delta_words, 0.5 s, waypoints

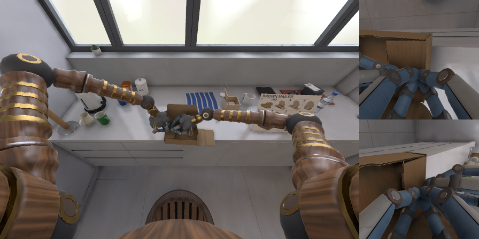R -48 727 484, -77 64 4, -42 -54 73, 1, tips 0 -10 180, 12 0 181, 0 11 181, -11 1 181. L -102 736 487, 28 96 -1, -71 20 -67, 0, tips 0 8 178, 10 -1 179, 1 -10 180, -9 -1 179. Base. Head 0 52. Camera 827, 0 79 62, 100 0 0

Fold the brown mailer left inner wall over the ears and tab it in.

R left 7 down 59 away 1 tipaway 0 close 1t500527481i463500472m499461470r538499471 L left 11 down 9 near 5 tipnear 2 cw 1 tipright 19t500474482i462500471m500539470r537502471 B500500500
